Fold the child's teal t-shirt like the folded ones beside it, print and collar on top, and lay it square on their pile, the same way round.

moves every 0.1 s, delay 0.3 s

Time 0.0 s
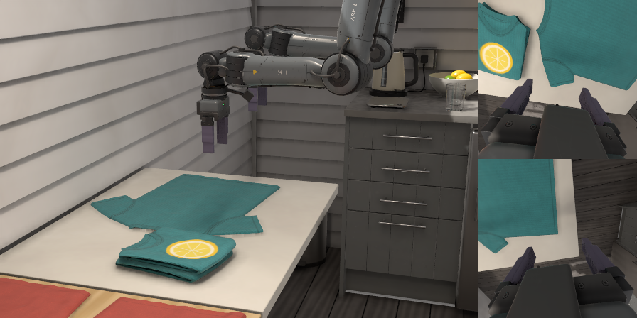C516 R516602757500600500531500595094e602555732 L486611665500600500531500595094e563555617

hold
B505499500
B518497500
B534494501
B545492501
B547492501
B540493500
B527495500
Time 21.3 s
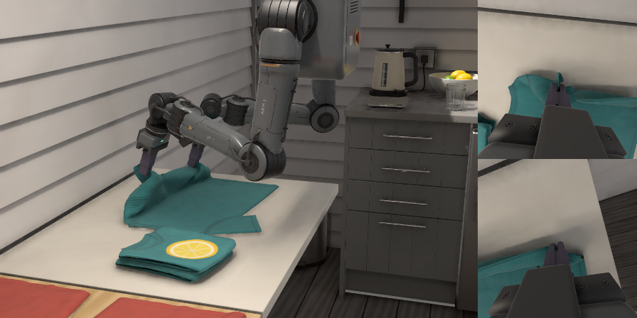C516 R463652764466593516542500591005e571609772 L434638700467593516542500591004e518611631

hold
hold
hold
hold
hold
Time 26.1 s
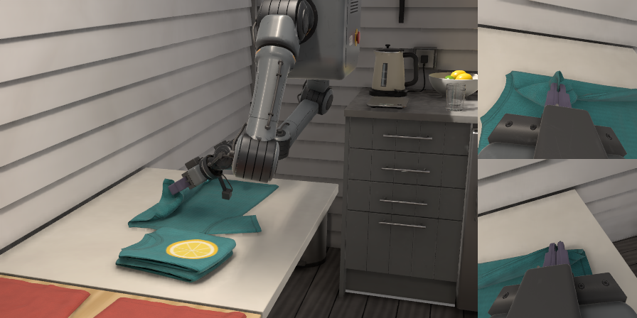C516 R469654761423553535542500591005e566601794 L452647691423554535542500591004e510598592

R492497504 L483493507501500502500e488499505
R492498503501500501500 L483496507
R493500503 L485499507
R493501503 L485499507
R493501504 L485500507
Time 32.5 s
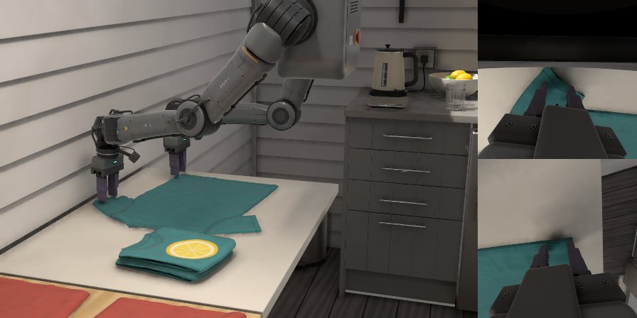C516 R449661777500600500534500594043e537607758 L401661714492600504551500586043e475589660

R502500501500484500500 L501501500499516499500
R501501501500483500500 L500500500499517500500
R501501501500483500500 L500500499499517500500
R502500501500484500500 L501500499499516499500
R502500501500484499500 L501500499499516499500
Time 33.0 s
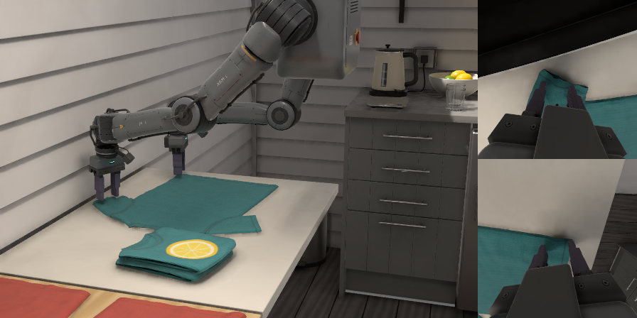C516 R450661778500600500502500600043e536607758 L401661713494600504575502566043e472586659

R502500501500484499500 L500500500499516500500
R501500501500484500500 L500501499499517500500
R502501501500484500500 L501500499499517499500
R502501501500484500500 L501500499499516499500
R502500501500483500500 L500500500500516500500
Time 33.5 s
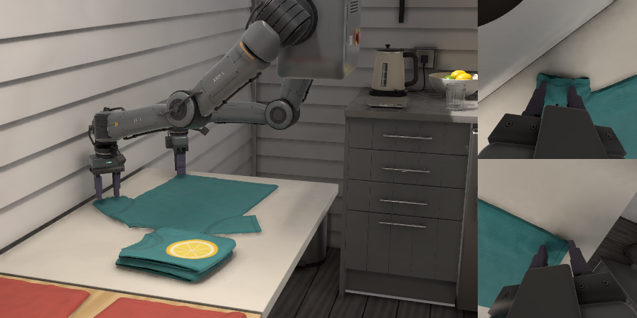C516 R451661778500600500471500596043e536606758 L401661713496600503592502539043e469583659

R502500501500483500500 L500500500500516500500
R502500501500484500500 L501500499499516499500
R501500501500484500500 L501500499499517499500
R501500501500484500500 L500500500499517500500
R502500500500484500500 L500501499499516500500
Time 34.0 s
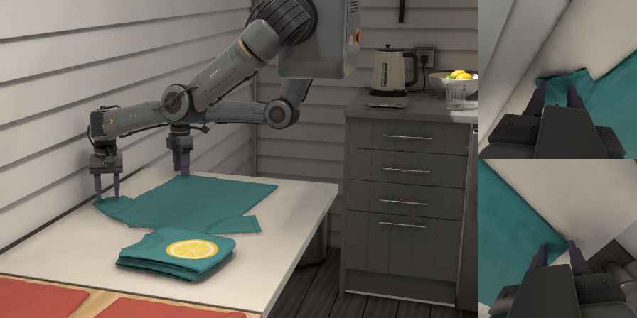C516 R452661779500600500443500582043e535606758 L402661712498600503600501509043e466579660

R502500500500483500500 L500500499499516500500
R502500501500483500500e494498501 L501500499499516500500
R502500501500484500500 L501500500499516500500
R502500501500484500500 L500500500499516499500
R501500501500485500500 L500500499499515499500
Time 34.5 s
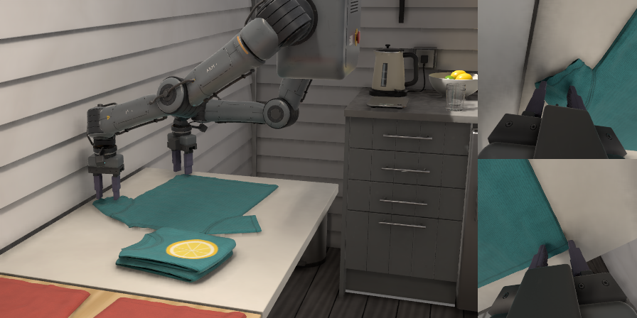C516 R453661779500600500420500560043e533606759 L402661712499600501597501478043e463576661

R500500501500491500500 L500500499500510500500
hold
hold
hold
R500503499 L500503501
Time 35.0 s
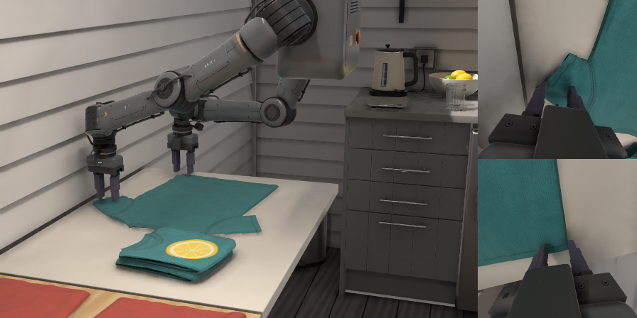C516 R453661780500600500409500542043e532605759 L402661712500600500590500457043e462573662

R500506499 L500506500
R500508500 L500507500
R500509500 L499508500
R500508499 L499508501
R500507499 L500506500
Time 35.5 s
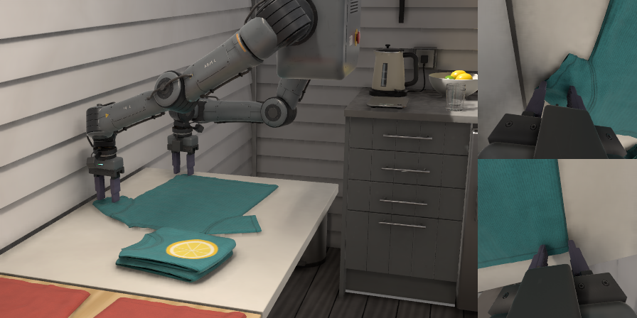C516 R453664779500600500410500543043e533605761 L402664712500600500591500458043e462573663

L500503500
hold
R501503499 L501503499
hold
R501503499500500500490 L502503499499500500490
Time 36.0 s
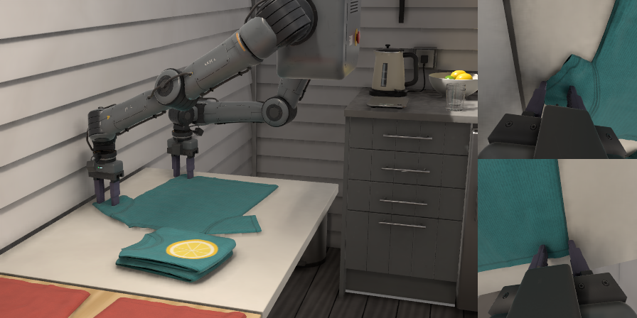C516 R453666779500600500410500543043e533605763 L401666712500600500591500457043e462572665

R502503498500499500490 L503503499499500500490
R503503498500500500490 L504503498500500499490
R504503498500500501490 L505503497
R505503498500500501495 L506503497500500500495
hold
hold
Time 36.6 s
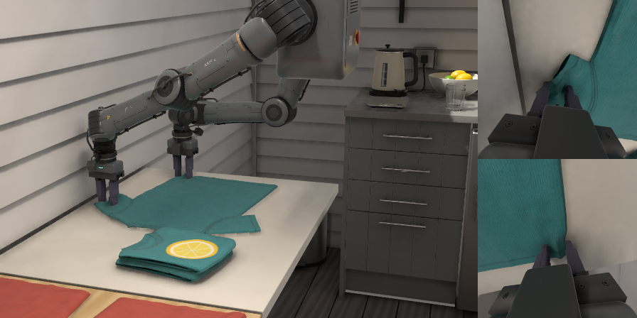C516 R453666779500600500409500542033e534605763 L402666712500600500590500457033e462573664

R502503499500500500504
hold
hold
hold
hold
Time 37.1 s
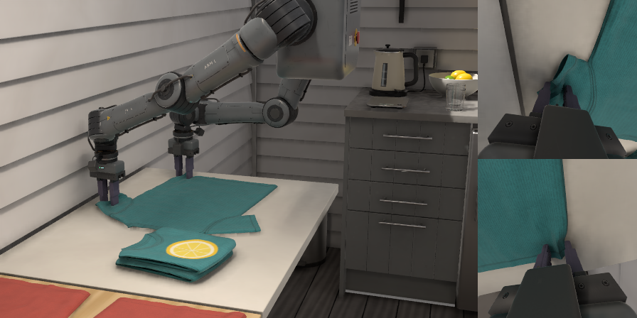C516 R454666779500600500409500542030e534606762 L403666712499600500590501457028e463574663

R504503498500500500490 L504503497500500499490
R506503497500500500490 L505503497
R506503497500500499490 L505503496499500500497
R506503497 L506503496
R504503498499500500490
hold
R503503499500500500500
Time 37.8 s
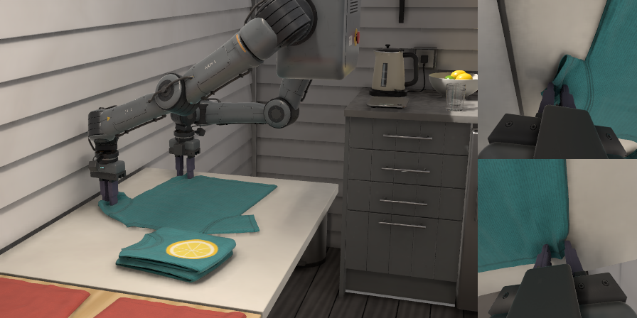C516 R455666778500600500409500542020e535606761 L404666711499600500590501457015e463576661

hold
R502503499
hold
hold
R503503499500500500492 L504503498500499499492
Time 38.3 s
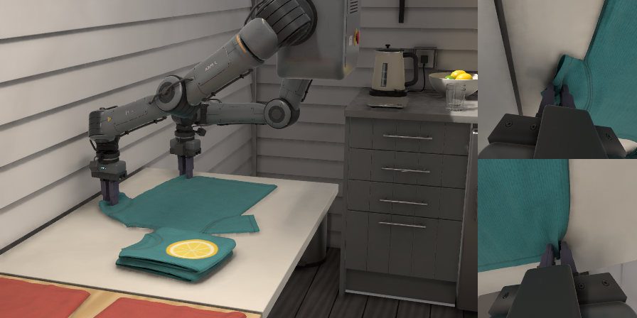C516 R455666778500600500409500542016e536606761 L404666711499600500590501457015e463576661

R505503498500500500492 L505503497500499499492
R506503497500500500492 L506503496500500499492
R506503497 L506503496
R504503498499500500495 L505503497
L503503498499500500495
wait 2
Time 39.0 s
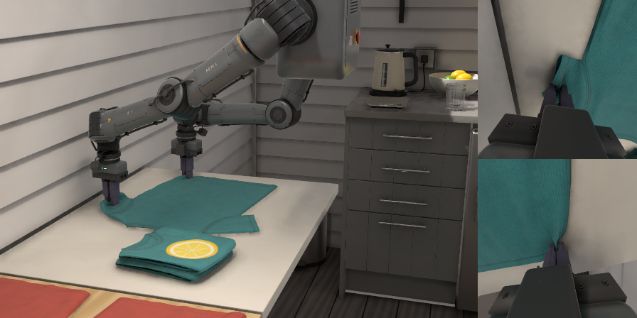C516 R457666777500600500409500542004e537607760 L405666710500600500591500458006e464577660

hold
R502503499500500500490
hold
hold
hold
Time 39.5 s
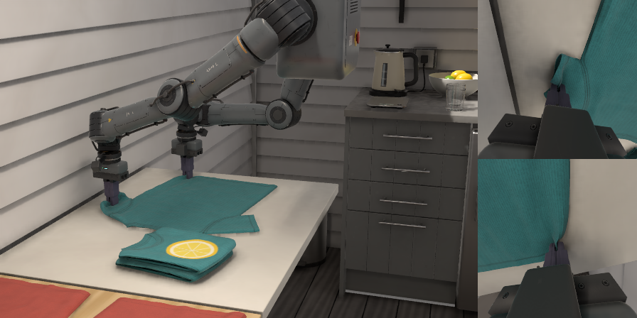C516 R457666777500600500409500542004e537607760 L405666710499600500591500458003e464577660

R503499499501500502500 L504494498501500501500
R503495499502500504500 L505485497502500503500
R504494499502500505500 L505481497502500505500
R502494499503500505500 L505481497502500505500
R502494500503500505500 L506482497503500505500
R503495499502500506500 L508484496503500505500
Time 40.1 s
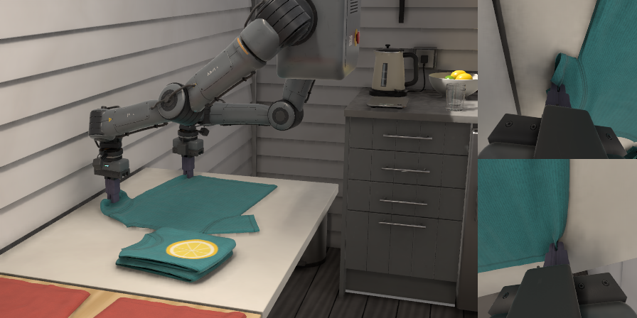C516 R458664777496600502409495542004e540608759 L407661709496600502590504458003e466583654

R504495498502500506500 L510485495503500506500
R504495499503500506500 L511486494502499506500e512513485
R503495498503500506500 L511486494502499506500e512512486
R503496498503500506500 L511487494503500506500
R504496499503500506500 L513489494503500506500
